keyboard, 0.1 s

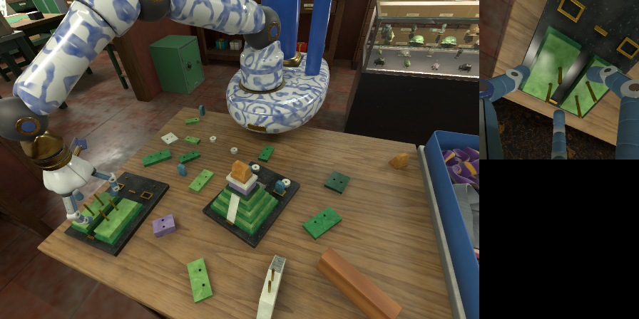R -396 440 336, -4 100 4, 93 6 -38, 79, tips 0 -49 147, 40 23 146, -40 23 146. Base. Camera 1318, -5 69 72, 100 7 0

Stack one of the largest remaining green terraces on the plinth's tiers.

> d17 r19 s2 e1 x14 index 1 1 0 middle -1 0 0
